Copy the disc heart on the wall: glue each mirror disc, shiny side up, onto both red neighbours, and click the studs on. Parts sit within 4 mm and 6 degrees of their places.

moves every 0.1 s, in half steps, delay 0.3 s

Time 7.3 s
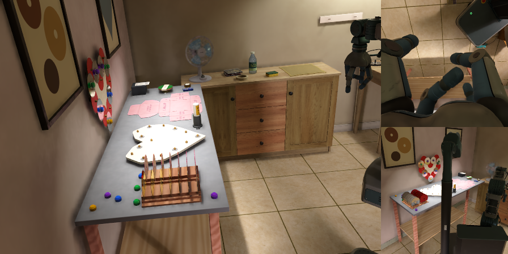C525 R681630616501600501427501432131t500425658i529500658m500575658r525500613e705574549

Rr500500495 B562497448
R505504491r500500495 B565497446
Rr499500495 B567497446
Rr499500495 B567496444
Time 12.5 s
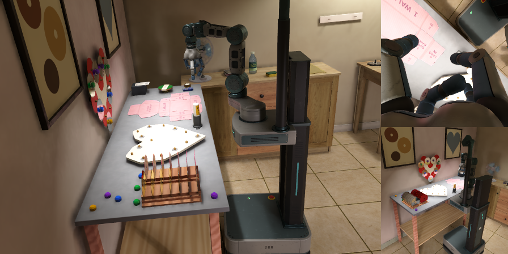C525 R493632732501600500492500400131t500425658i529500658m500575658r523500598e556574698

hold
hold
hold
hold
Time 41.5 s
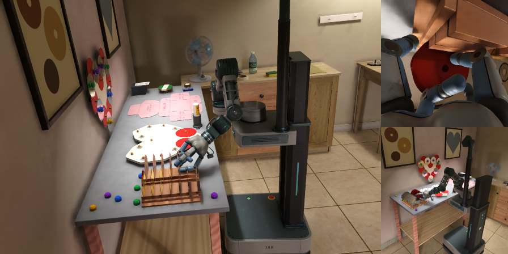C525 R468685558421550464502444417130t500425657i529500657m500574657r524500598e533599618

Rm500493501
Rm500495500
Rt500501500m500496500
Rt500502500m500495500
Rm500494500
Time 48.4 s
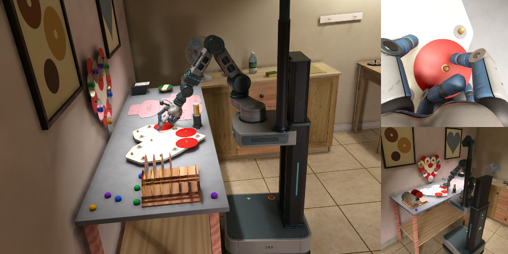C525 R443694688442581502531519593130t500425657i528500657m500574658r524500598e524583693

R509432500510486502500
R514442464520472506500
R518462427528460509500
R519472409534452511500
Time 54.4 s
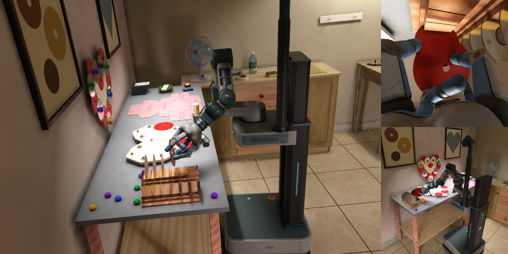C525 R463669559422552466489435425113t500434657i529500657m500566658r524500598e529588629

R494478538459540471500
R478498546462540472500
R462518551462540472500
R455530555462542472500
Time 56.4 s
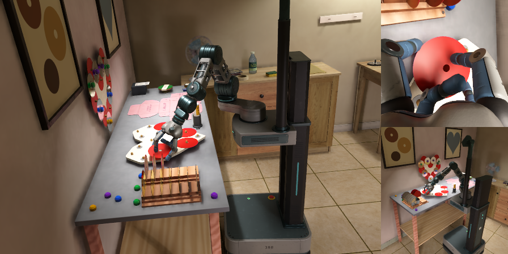C525 R446688598443580481448483583113t500434657i529500657m500566658r524500598e517588652

R500522500505502497500
R500524500
R503520501502500499500
R503516501
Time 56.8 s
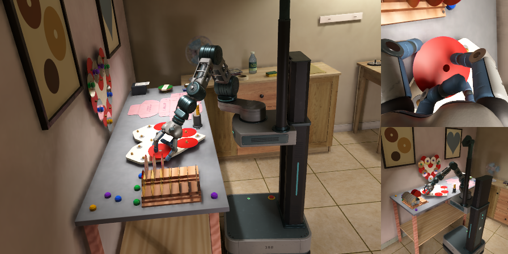C525 R446688598444581482448482583113t500434657i529500657m500566658r524500598e516588651

R500514500
R500508500
R500502500
hold
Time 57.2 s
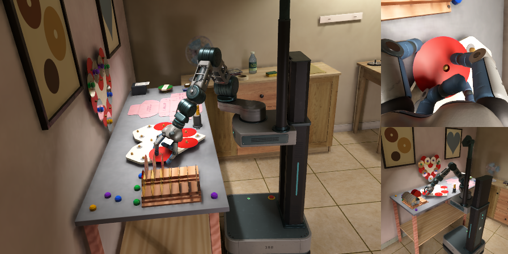C525 R446693598445582483448481583113t500434657i529500657m500566658r524500598e515590649

hold
Rt500489499m500506500
Rm500507499
Rt500488498m500507499
Rt500495500m500505500
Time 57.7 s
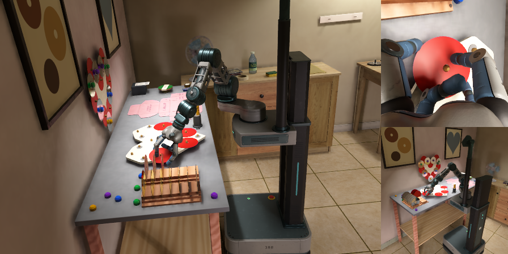C525 R446694598445582483448481583113t500434657i529500657m500566658r524500598e515591648

Rt500501501m500502500
Rm500501500
Rt500503501
Rt500502501
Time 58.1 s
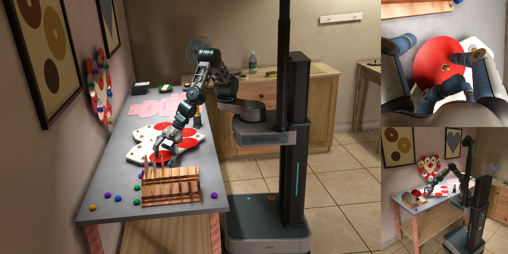C525 R446694598445582483448481583134t500421656i529500657m500574657r524500598e515591648

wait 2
R505480496
R509460487502498499500
R516450477507490506500
R519450469514478511500
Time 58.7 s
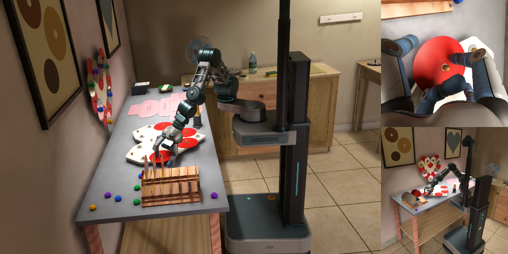C525 R446694598445582483448481583130t500425658i529500657m500574657r524500598e515591648

R520460464523464516500
R516470464530456521500
R515476462534452524500
R517478461534452524500
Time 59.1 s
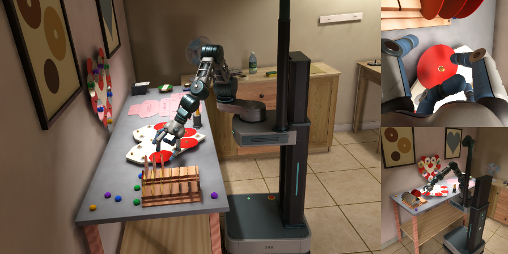C525 R450683593442580483440473575130t500425658i529500657m500574657r524500598e518587649

R517478461531452523500
R517480461531452523500
R517484461534452524500
R518486458536454525500
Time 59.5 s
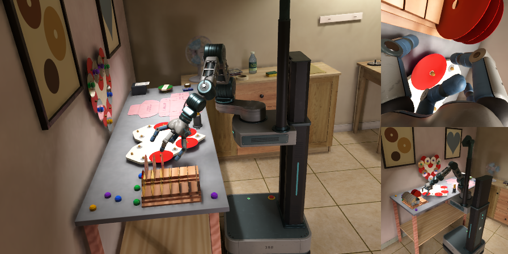C525 R453678585436574480426447541130t500425658i529500657m500574657r524500598e521586646

R518488458537456527500
R519490456538458528500
R517494457538458528500
R515498457538458528500
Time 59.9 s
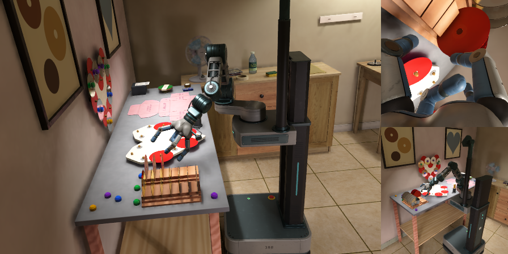C525 R456674576432568474430429498130t500425658i529500657m500574657r524500598e524586642

R509504463538460528500
R503510465538460528500
R493520468539462530500
R487526473540464532500
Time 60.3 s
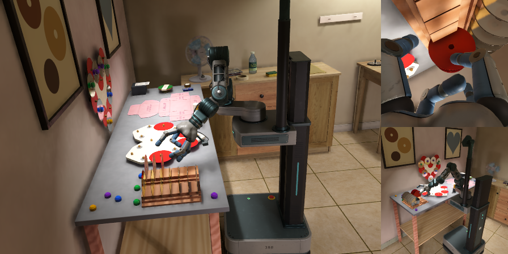C525 R460673567427561470453423458130t500425658i529500657m500574657r524500598e526587634

R482530475539466530500
R480530481535468528500
R478526486525478519500
R477522493511490510500
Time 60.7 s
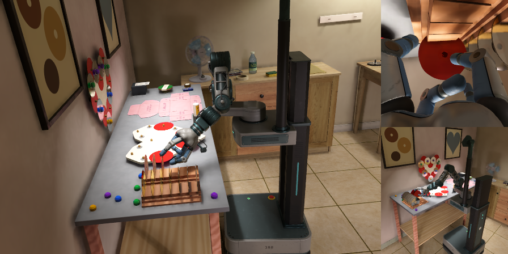C525 R458677560423554466485433427130t500425658i529500657m500574657r524500598e526591625

R477518498
R479516499
R487510502
hold
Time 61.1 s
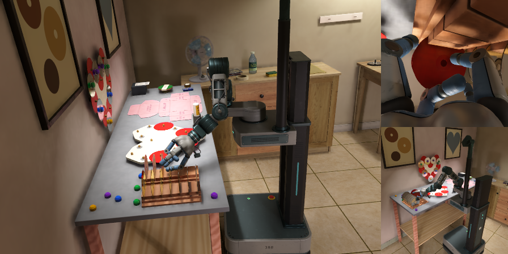C525 R453683557421550464503444417130t500425658i529500657m500574657r524500598e524597618

hold
R500500500
Rt500507500m500493501
hold
Rt500507500
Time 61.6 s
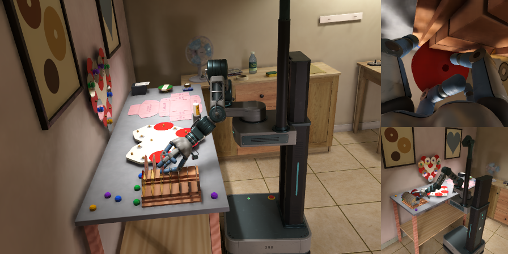C525 R451685557421549464503444417130t500425658i529500657m500574657r524500598e522598617

Rm500496500
hold
Rt500502500m500497500
Rt500503500m500497500
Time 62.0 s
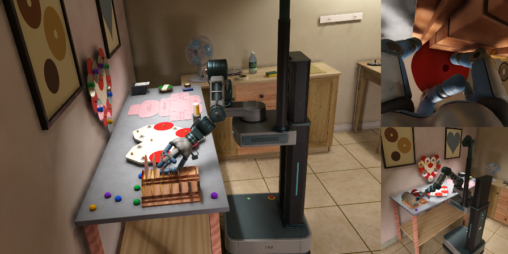C525 R451685557421550464503444417117t500432658i529500657m500568658r524500598e522598617

Rm500496500
Rt500504499
Rm500496500
Rm500495500
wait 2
R502480499
R503462501
R507448506497500495500
R510444513493502490500
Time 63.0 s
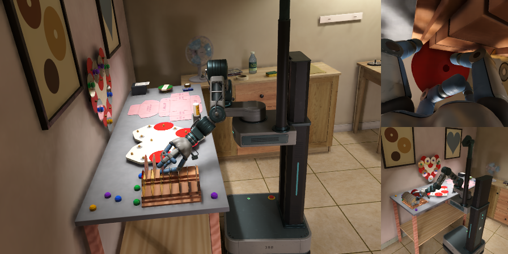C525 R451685557421549464503444417114t500434657i529500657m500567658r524500598e522599617

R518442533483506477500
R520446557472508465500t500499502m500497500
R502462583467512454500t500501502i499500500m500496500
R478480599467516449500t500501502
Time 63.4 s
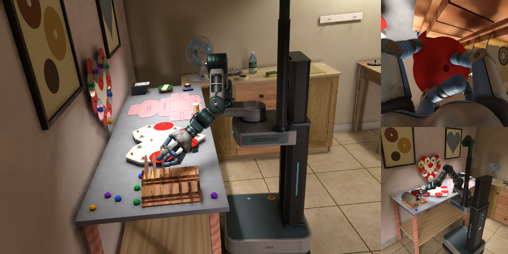C525 R451676558422551463502443418114t500434657i529500657m500567658r524500598e523591624

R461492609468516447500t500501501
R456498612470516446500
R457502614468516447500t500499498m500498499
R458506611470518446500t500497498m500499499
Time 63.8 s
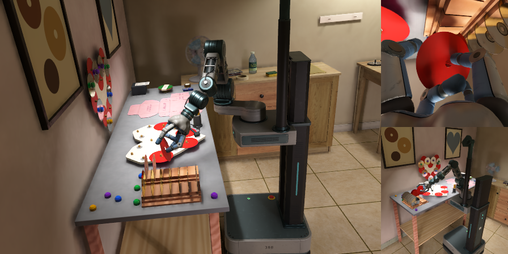C525 R453667574436564456474429434111t500435658i529500658m500564658r524500598e521581650

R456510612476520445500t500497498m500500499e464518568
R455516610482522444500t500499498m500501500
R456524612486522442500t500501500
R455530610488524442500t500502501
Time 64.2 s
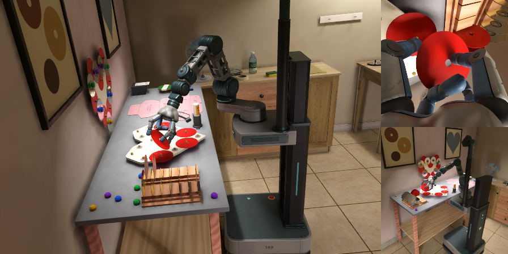C525 R446668594454573449444432453111t500434658i528500658m500563657r524500598e518579670

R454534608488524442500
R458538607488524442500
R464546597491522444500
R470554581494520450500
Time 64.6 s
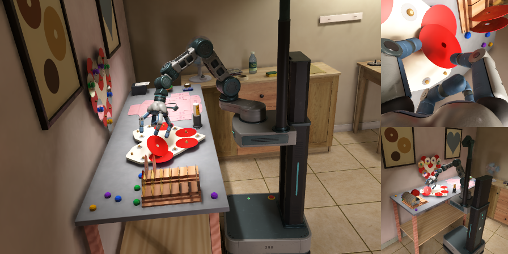C525 R437672619480581444412461474113t500432657i528500657m500564657r524500598e505585680

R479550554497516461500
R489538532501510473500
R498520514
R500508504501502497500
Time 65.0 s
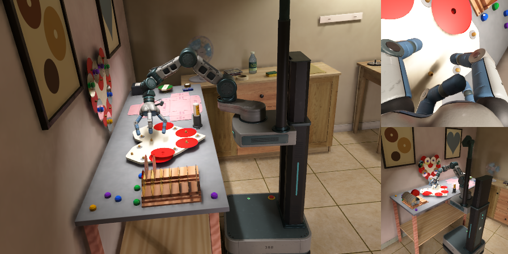C525 R430680638501581441401494490112t500433657i528500657m500564657r524500598e485599689

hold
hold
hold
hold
